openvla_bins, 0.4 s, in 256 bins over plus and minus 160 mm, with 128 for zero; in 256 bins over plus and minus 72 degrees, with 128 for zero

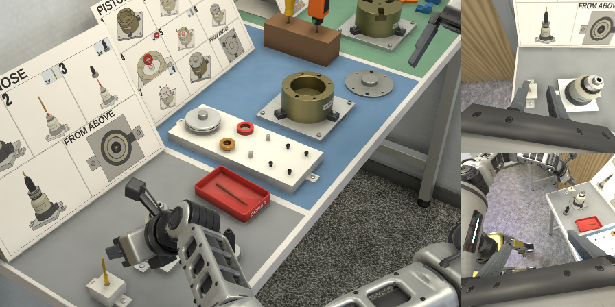R 350 -128 1121, -52 86 3, -75 -47 47, 110. L -177 155 1150, -60 25 76, 70 -30 65, 34. Camera 1815, -1 -77 -64

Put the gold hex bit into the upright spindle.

128 128 128 128 128 128 255 108 163 148 142 121 112 67
